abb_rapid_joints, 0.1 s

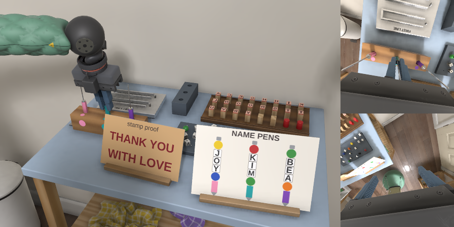R joints 121 50 -96 103 -67 102 -125, 718 -254 328, 0 0 -100, 0 -100 0, 110. L joints 119 64 -118 115 -90 77 -119, 724 385 85, 20 4 -98, 21 -98 0, 10. Torso joints 485. Camera 154 -184 553, 71 46 -54, 52 -85 -3
T_ROB_R: MoveAbsJ [120.6,49.7,-96.4,102.9,-67.1,101.9,-125.5], vmax, fine, tool0;
T_ROB_R: g_MoveTo 110.0;
T_ROB_L: MoveAbsJ [118.8,64.3,-118.1,115.2,-90.4,77.3,-118.5], vmax, fine, tool0;
T_ROB_L: g_MoveTo 9.8;
Set_torso [485.2];

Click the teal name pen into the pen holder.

T_ROB_R: MoveAbsJ [120.6,49.7,-96.4,103.0,-67.1,101.9,-125.4], vmax, fine, tool0;
T_ROB_L: MoveAbsJ [118.9,64.2,-118.0,114.9,-89.7,77.6,-118.8], vmax, fine, tool0;
T_ROB_L: g_MoveTo 20.8;
